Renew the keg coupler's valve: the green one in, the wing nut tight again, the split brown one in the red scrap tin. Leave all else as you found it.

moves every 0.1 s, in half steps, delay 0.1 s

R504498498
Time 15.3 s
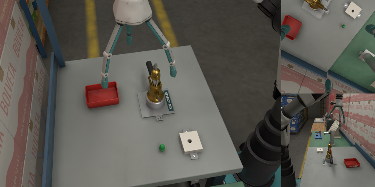C550 R493623377500600500520500402175t500404700i583548700m417548700e524566462

R507506507t500506500i495497500m505497500
R514518523t500512500i490494500m510494500
R522538544t500512500i490494500m510494500
R530554563t500511500i491495500m509495500
R536568579t500511500i490495500m510495500
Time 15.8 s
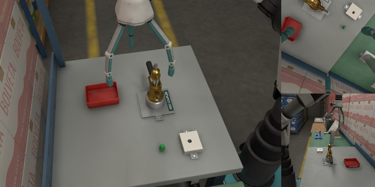C550 R494626380500600500520500402157t500415700i574542700m426542700e524567466

R540576587t500511500i491495500m510495500e515540597
R543580590t500511500i491495500m509495500e522542602
R545582592t500511500i491494500m509494500e526548602
R542582588t500511500i491494500m509494500e527550596
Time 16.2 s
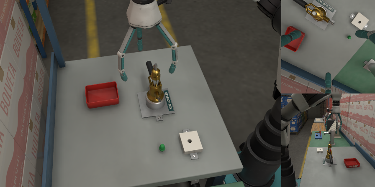C550 R500639395500600500520500402127t500431700i561535700m439535700e527574484

R540580583t500510500i490494500m510494500
R534570567t500505500
R527558550t500521499i474485498m526485498
R519540530t500502500i498499500m502499500
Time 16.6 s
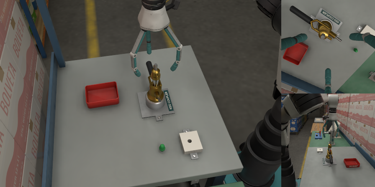C550 R505650406500600500520500402103t500442700i551529700m450529700e530580494

R511524515t500497500
R507510505m488507500
hold
hold
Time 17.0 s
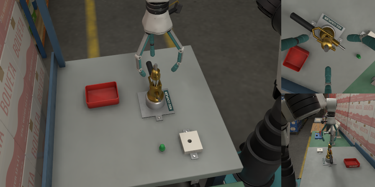C550 R507655411500600500520500402097t500444700i548527700m453527700e532583499

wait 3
R504496496
hold
hold
R504496498
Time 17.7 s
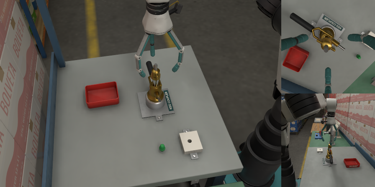C550 R507655411500600500520500402099t500444700i548528700m451528699e532583498

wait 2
R506500495
R524514482
R541532468
R540544458e482502476
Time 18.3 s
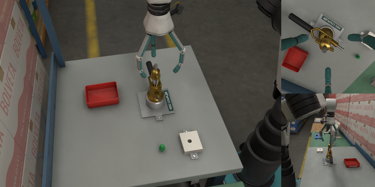C550 R509656409500600500520500402099t500444700i548528700m451528699e531583498

R522546458
R493534471
R468518483
R449506473
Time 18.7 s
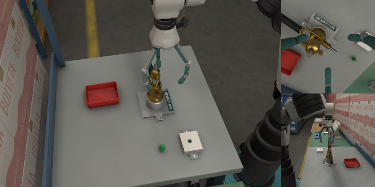C550 R511663404500600500520500402099t500444700i548528700m451528699e528583493

R447500453500500502500
R471498430
R509498421e472486438
R551498445e488482463
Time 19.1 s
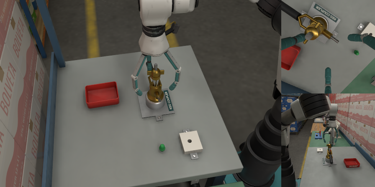C550 R505664396500600501520500402102t500440700i548528700m451528699e522583484

R577496481t500505500e506486499
R573498527t500506500e524496542
R548496566e537508573
R497498573t500499500
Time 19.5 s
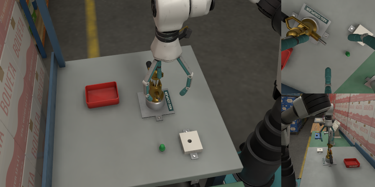C550 R513663394499600500521500402097t500447700i548528700m451528699e523581483

R455498558t500496500
R433498514t500493500
R429498471t500493500
R462498435t500496500
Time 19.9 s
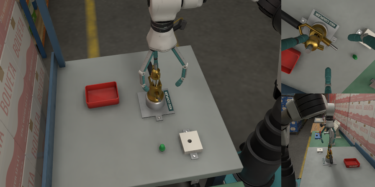C550 R507663401500600500520500402100t500442700i548528700m451528699e525584490

R505496421e472484434
R549496443e488480461
R574496479t500505500
R575498527t500507500
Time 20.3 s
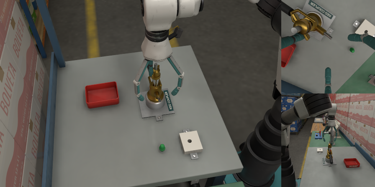C550 R507663392499600500521500402103t500438700i548528700m451528699e522582482

R554498565t500503500
R499496574
R453498559
R431498517t500495500e499514508
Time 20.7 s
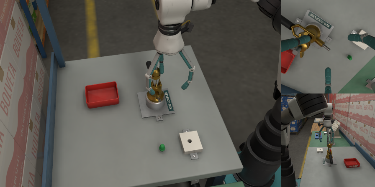C550 R513663400499600500521500402096t500449700i548528700m451528699e526582489

R429496473t500494500e479504466
R462498435e470488439
R505498421
R549496441
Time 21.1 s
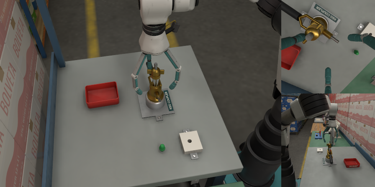C550 R504663397500600500520500402102t500439699i548528700m451528699e524583487

R574496477t500505500
R575498527t500506500
R552498565t500503500
R499496574t500500499
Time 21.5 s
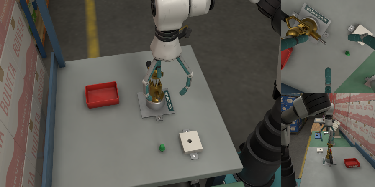C550 R513663394499600500521501402098t500445699i548528700m451528699e523581483

R455498558t500498500e523520552
R433498516t500494500
R429496473t500493501
R460498435t500496500
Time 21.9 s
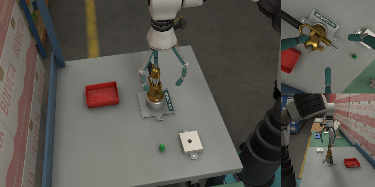C550 R507663401500600500520500402100t500443699i548528700m451528699e526584490

R503498421
R549496441t500502500e486482459
R574496477t500505500e504486496
R575496525t500507500e524492538
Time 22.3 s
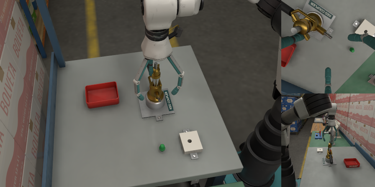C550 R507662392499600500521500402102t500439699i548528700m451528699e522582482

R554498565t500503500
R499496574
R455498560t500498500
R435498518t500494501
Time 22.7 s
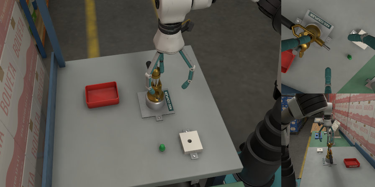C550 R513662400499600500521500402095t500450699i548528700m451528699e526582489

R432498478t500494501
R453500466
R477498472
Rt500501499
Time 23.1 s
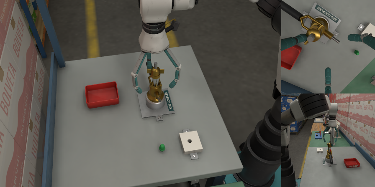C550 R504662399500600500520500402100t500443700i548528700m451528699e524584489

hold
hold
R502498498
R504498502t500503500i498499499m503499500
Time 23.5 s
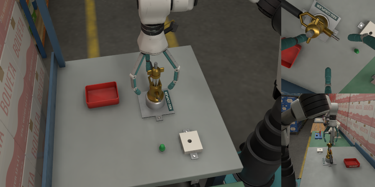C550 R503662398500600500520500402099t500444699i548528700m451528699e524584487

R508496523t500509500i493496499m508496500
R515494549t500512500i490494500m511494500e529506552
R519492569t500512500i489494500m510494500e541510570
R521492574t500512500i489494500m510494500
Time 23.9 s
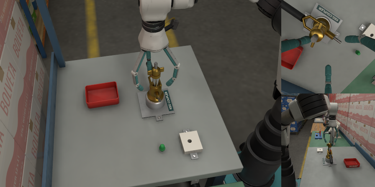C550 R504662402499600500520500402080t500454699i540523699m460523699e525584490

R517496555t500512500i490494500m510494500
R511498531t500512500i490494500m510494500
R505500512t500512500i490494500m510494500
Rt500512500i490494500m510494500
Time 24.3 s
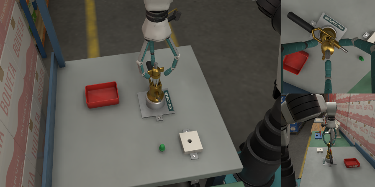C550 R506662411499600500520500402046t500471699i526515699m474515699e531586499

Rt500511500i490494500m510494500
Rt500501500i499500500m501499500
Rt500506499i492496498m508495498
Rt500514496i483490494m517490494
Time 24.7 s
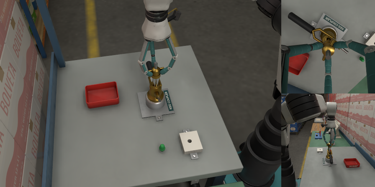C550 R506662411500600500520500402030t500479699i519511699m481511699e531586499

Rt500522493i474485490m526485490
R504496498
R504482498
R504466496
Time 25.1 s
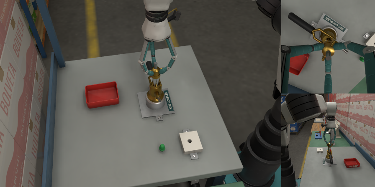C550 R506662411500600500520500402020t500484698i514508698m486509698e531586499

R499442492
R495430484
R482452461e489472467
R470490437
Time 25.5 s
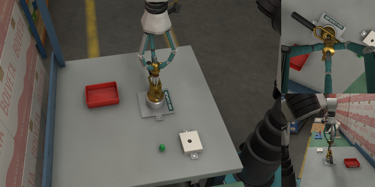C550 R505653409499600500520500402020t500484698i514508698m486509698e531582497

R463538423
R460574421
R465598429
R470610439e453546446
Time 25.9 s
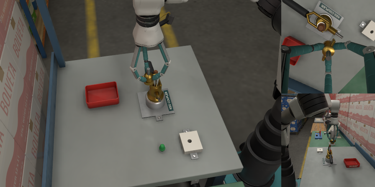C550 R500659399500600501520501402020t500484698i514508698m486509698e525582488

R475616444e457548450
R477620448e459554450
R479622452i478488491m522486490e461560453
R480622458e466560457
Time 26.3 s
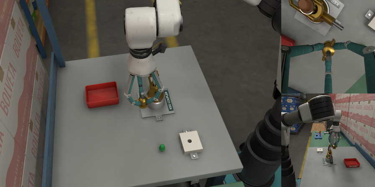C550 R495678391500600501520501402020t500484698i514508698m486509698e518589479

R485606467
R492588477
R497562486
R499540492t500513495i483490493m517489493
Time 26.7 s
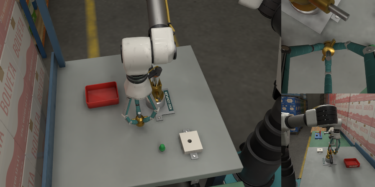C550 R492694386500600501520500402020t500484698i514509698m485509698e513597472

R502522496t500504499i494497498m506496498
R502512498t500499500i501500500m499500500
Rt500499500i501501500m499501500
Rt500499500i501501500m499501500
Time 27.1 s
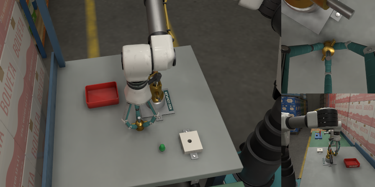C550 R492699385500600500520500402023t500482699i515509698m484509698e512600471

Rt500498500i502501500m498501500
Rt500494500i505502500m495503500
Rt500494501i506503501m495503501
Rt500495501m496502501
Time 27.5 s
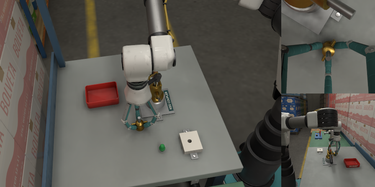C550 R492699385500600500520500402034t500476699i520512698m480512699e512601471

R502494498
R502476498
R504452500t500503500i499499500m502499500
R509422509t500505500i497498500m504498500
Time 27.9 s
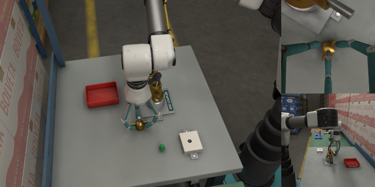C550 R492697385500600500520500402038t500474699i522513699m478513699e512600471

R514400519t500505500e523450532
R521384532t500503500i497498500m503498500e532440545
R528378544t500503499i497498499m503498499
R533378553t500511497i487493496m513492496
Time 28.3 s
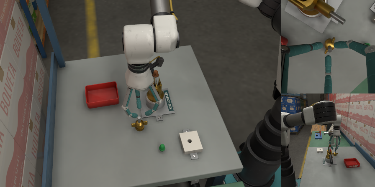C550 R494680389499600500520500402027t500481699i518510699m483510699e516591477

R536380559t500501500i499499500m501499500
R538384565t500507498i491494497m510494497
R543392572t500494502i506503503m493504503e557462573
R548420582m495503502
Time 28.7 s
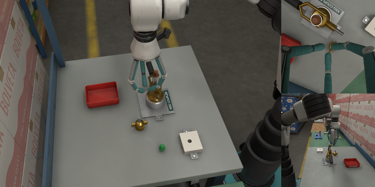C550 R499664398499600500520500402011t500487697i510506697m491505697e522586485

R550454584
R540498566
R526530540
R512540517
